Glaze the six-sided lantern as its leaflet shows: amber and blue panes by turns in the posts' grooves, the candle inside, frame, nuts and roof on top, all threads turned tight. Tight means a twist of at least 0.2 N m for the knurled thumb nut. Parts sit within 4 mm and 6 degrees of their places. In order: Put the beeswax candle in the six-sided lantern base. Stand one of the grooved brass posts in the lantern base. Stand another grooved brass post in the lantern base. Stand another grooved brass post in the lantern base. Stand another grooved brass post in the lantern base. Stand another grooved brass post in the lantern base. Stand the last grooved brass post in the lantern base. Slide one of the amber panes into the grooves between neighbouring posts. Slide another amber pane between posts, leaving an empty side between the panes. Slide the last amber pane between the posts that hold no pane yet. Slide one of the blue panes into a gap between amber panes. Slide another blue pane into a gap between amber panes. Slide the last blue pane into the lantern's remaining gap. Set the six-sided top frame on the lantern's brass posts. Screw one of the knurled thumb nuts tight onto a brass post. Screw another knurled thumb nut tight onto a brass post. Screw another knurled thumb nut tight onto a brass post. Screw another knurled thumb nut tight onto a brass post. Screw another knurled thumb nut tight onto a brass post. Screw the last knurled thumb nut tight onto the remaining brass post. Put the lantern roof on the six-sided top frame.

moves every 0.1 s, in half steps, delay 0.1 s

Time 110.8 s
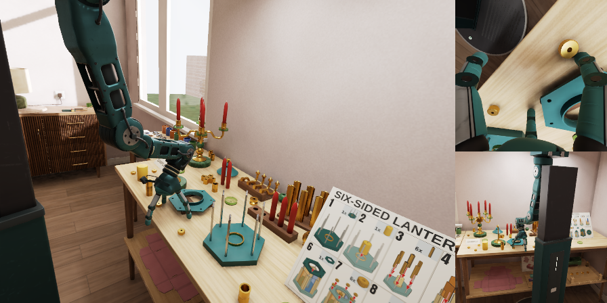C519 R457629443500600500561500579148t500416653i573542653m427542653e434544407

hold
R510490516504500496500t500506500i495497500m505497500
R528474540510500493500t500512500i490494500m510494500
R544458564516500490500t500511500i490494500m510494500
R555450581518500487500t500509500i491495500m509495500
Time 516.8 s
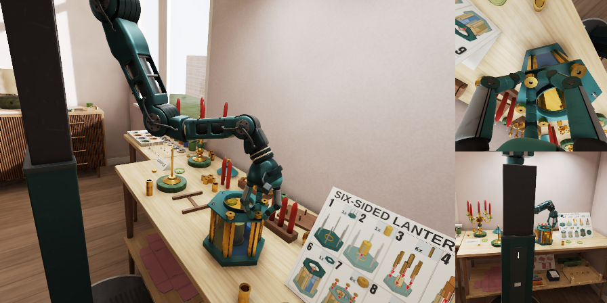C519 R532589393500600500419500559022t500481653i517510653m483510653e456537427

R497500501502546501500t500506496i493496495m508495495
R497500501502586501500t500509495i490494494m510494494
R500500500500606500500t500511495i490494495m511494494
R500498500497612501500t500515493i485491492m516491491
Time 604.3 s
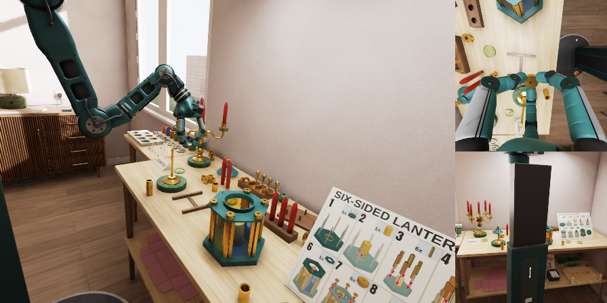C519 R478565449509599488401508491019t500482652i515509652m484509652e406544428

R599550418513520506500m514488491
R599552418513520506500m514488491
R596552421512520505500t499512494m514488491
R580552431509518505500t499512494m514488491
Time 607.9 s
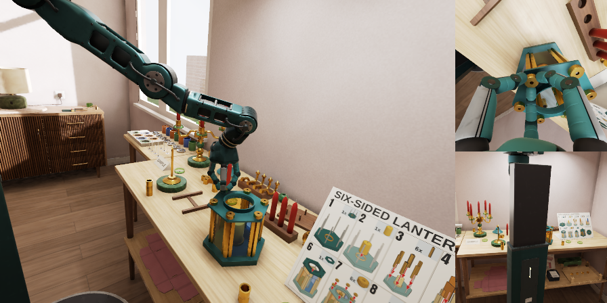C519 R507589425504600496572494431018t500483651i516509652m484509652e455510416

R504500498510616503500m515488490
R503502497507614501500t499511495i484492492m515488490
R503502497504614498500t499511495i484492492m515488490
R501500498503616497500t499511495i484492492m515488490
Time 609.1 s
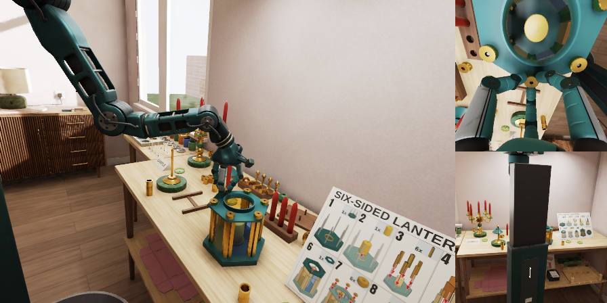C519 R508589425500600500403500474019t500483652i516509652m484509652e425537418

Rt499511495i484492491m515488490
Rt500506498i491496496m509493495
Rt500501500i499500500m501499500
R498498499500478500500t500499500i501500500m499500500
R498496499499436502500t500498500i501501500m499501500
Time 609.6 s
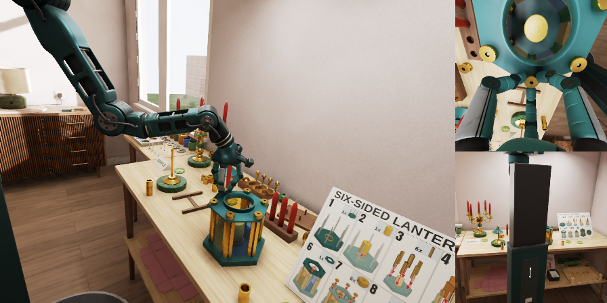C519 R507589425501600500405501468022t500482652i517510653m483510652e425537418

R500492497499402502500t500498499i501501499m499501499
R501490498502388501500t500499499i502501500m498501500
R503492500502386501500t500496499i504503500m496502500
R502494501500386500500t500496500
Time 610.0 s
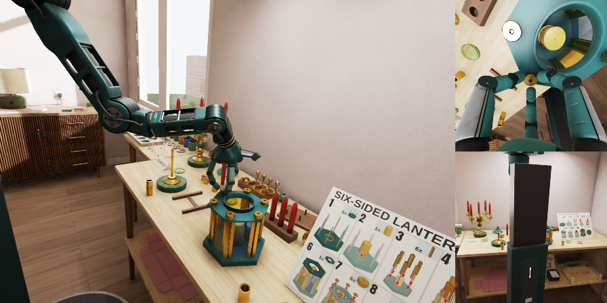C519 R507588425500600499454499411027t500478652i519511652m481511652e433532414

R502496501500386500500m497502500
R502498501499386502500
R503498500497386500500
R500498500496386499500
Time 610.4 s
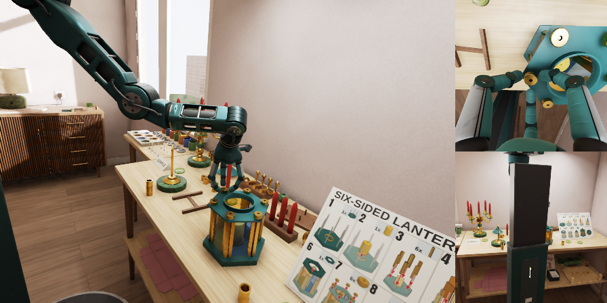C519 R508587425501600498536498407033t500476652i521512652m478512652e448518413

R499496502493386496500
R497496503492386494500
R497496503494386492500
R497498500497388495500
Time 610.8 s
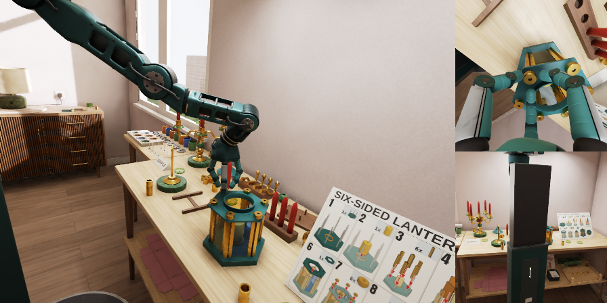C519 R508587425508600497593491465033t500475652i521512652m478513652e456508418

R500498500498388499500
R500498500499386502500
R500500500497386503500
R502502501495386506500
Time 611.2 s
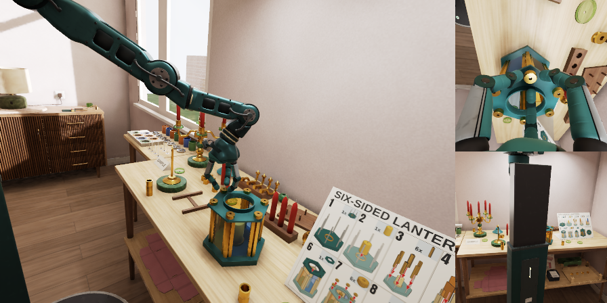C519 R508587425508600504589491545033t500475652i521512652m478513652e456508424

R502502501492386506500
R502502501491386505500
R499504502492386504500
R500502503494386501500
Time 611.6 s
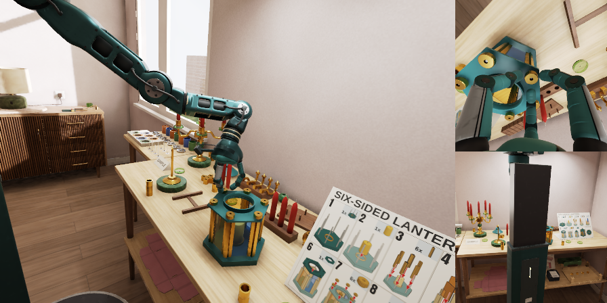C519 R508587425500600502525498597033t500475652i521512652m478513652e448517429

R499500502496386499500
R497500500497386497500
R497502500498386499500
R498508499500386500500
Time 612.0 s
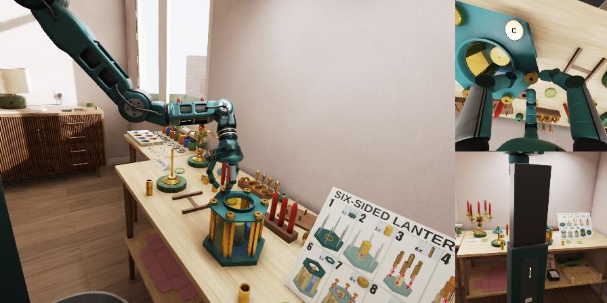C519 R508587425500600500445500583033t500475652i521512652m478513652e433531427

R498510499500386500500
R498510499500386500500
R501506498501408498500
R501502498503452497500
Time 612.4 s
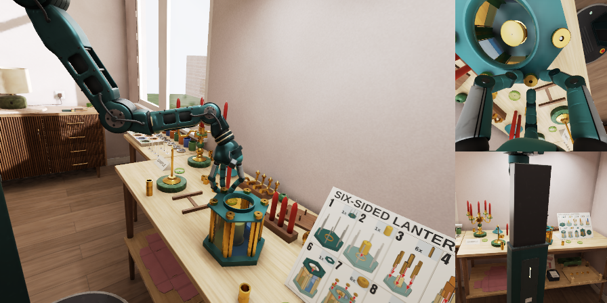C519 R508589425500600499402500520033t500475652i521512652m478513652e425537421

R500502500501486498500
hold
hold
hold
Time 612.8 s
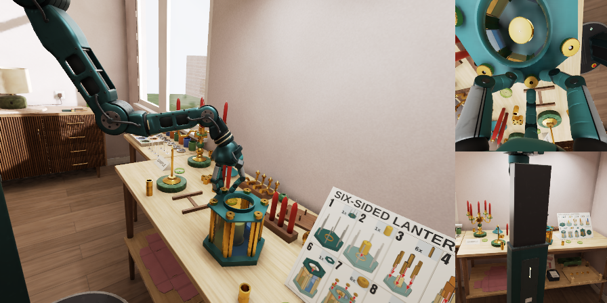C519 R508589425500600500401500514033t500475652i521512652m478513652e424537421

Rt500501500i498499500m501499500
R498500499502502501500t500503500i496498500m503498500
R500500500502504501500
R500500500500510500500t500503501i496498500m504498501
R499500502500546500500t500503501i496498500m504498500
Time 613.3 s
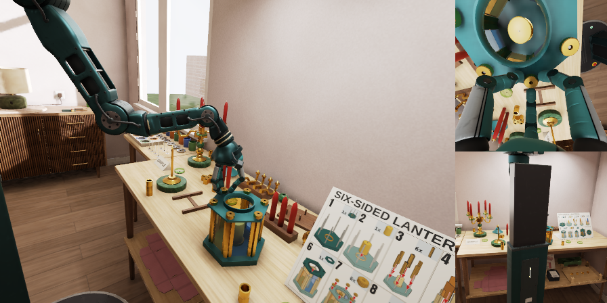C519 R508589425500600500401500516027t500478652i518511652m481511652e425537421

R499500502500586500500t500504500m504498500
R502500501500606500500t500504499i495497498m505497498
R502500501500612500500t500509496i488493494m512493494
R502500501499614502500t500513493i482490489m517490490
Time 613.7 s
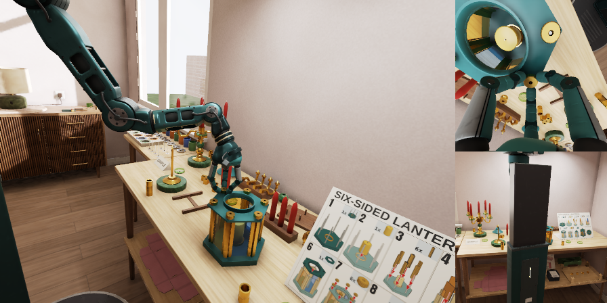C519 R507589425500600501429499570021t500481653i516509653m484509652e431532425

R502500501499614502500t500511494i485491491m514492492
R502498501500614500500t500510495i486492492m513493493
R501496498503614500500t500512495i484491491m514492492
R501496498506616499500t500514494i482490490m516491491
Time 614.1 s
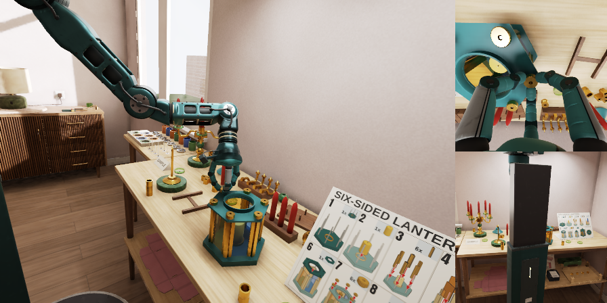C519 R507590425501600501505499600019t500481652i515509652m485509652e446520429

R501496498508614496500i482489489
R498496499509614492500
R498494499509614489500t500513494i483490490
R498494499506614492500
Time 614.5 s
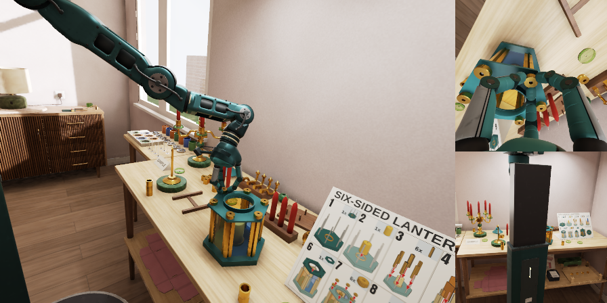C519 R507589425507600503578493563019t500482652i515509652m485509652e455509425

R500494500507616495500t500512494i484490490m515492491
R500494500507616498500
R502496501506614502500
R502496501506614505500t500511495i483490490m514492492
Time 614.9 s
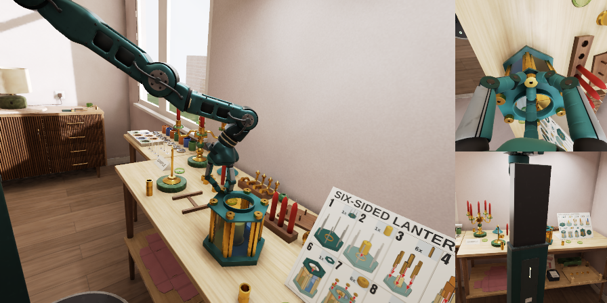C519 R507589425510599498598490484019t500482651i515509652m485509652e457507419

R503496500506616508500
R503498500509616508500i483489490m515492492
R503498500510616503500
R501498498508614499500
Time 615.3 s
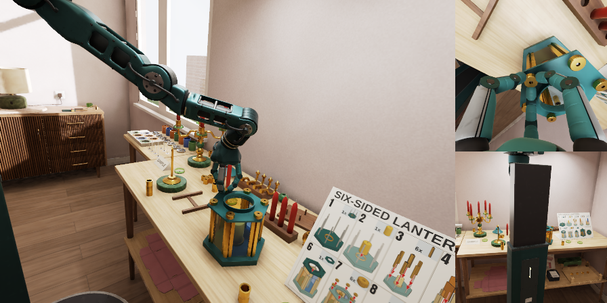C519 R507589425500600496554497416019t500482652i515509652m485509652e451515414

R501498498507616498500
R500498500503616497500i484490490m513493492
R500498500501616496500
R500498500501616496500t500511495i485490491m513493493
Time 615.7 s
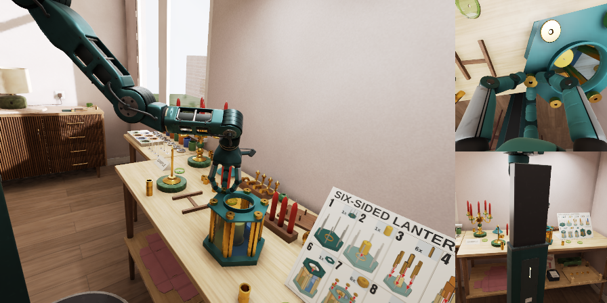C519 R507590425498600499473498404019t500481652i515509652m485508652e436530413

R500498500501616496500i485490491m513493493
R500496500501614496500t500512494i484489490m514493492
R500496500499606494500i484489490
R502496501499568494500i484489490
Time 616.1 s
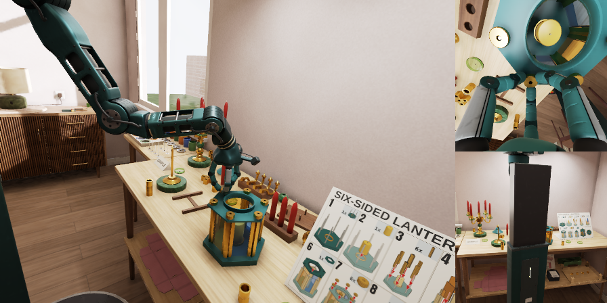C519 R507590425498600500411499455019t500481652i515509652m485509651e426536417

R502496501500526497500t500513494i484489490m515492492
Ri483488489
Ri483488489
Ri483488489
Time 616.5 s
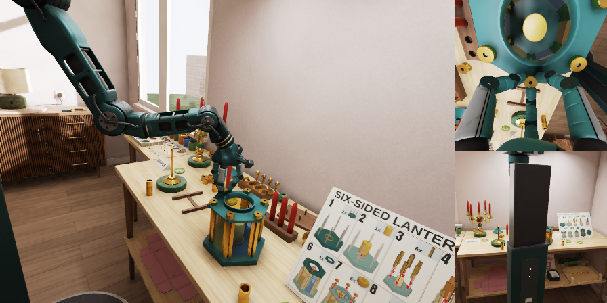C519 R507590425499600500403499475019t500481652i515509652m485509651e425537418

Ri483488489
R502494501i483488489
Ri483488489m515492492
Ri483488489m515492492
R502492501i483488489m515492492
Ri484488489m515492492
Ri484488489m515492492
Rt500507497i491493495m508496496
R502494501500498497500t500501500i499499500m501500500
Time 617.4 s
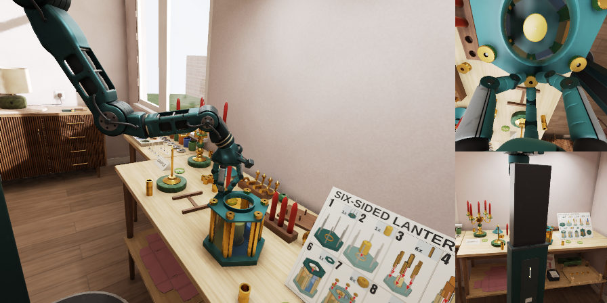C519 R507589425499600500403499474019t500481652i515509652m485509652e425537418

R502492501500478497500t500499500i501500500m499500500
R502490501500436500500t500498500m499501500
R500490500500402503500t500497500i500500499m499501500
R500494497500388503500t500497500i501501499m498501500
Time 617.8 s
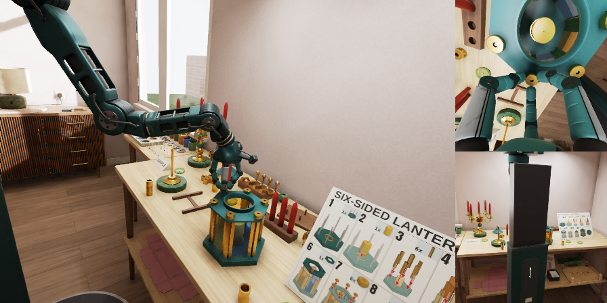C519 R508587425500600500422500438023t500479652i517510652m483510652e428535416

R501496498500386500500t500497500i504502500m497502500
R500498500502386501500m497502500
R498500499502386501500
R498500499499386502500t500499500m498501500
